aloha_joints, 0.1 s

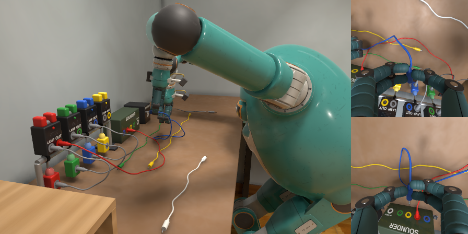R joints 124 44 -79 110 95 -101 7, 441 -58 93, 7 -26 -96, 9 96 -25, 3, tips 0 -11 130, 12 8 131, -12 10 132. L joints 140 71 -88 124 104 -83 0, 442 128 170, 16 1 -99, -15 99 -2, 3, tips 0 11 129, 12 -9 129, -12 -9 131. Torso joints 345. Base. Camera 244 957 414, 15 -95 -29, -99 -16 0
[2.437, 1.233, -1.533, 2.159, 1.821, -1.445, 0.004, 0.03, 0.000, 0.011, 0.129, 0.012, -0.009, 0.129, -0.012, -0.009, 0.131, 2.158, 0.765, -1.378, 1.915, 1.653, -1.762, 0.127, 0.03, 0.000, -0.011, 0.130, 0.012, 0.008, 0.131, -0.012, 0.010, 0.132, 0.345, 0.000, 0.000, 0.000]

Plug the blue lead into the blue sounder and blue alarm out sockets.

[2.438, 1.226, -1.533, 2.155, 1.822, -1.447, 0.008, 0.00, 0.000, -0.004, 0.119, 0.012, 0.002, 0.123, -0.012, 0.005, 0.123, 2.156, 0.772, -1.377, 1.920, 1.652, -1.760, 0.126, 0.00, 0.000, 0.005, 0.118, 0.012, -0.004, 0.123, -0.012, -0.006, 0.122, 0.345, 0.002, 0.021, 0.027]
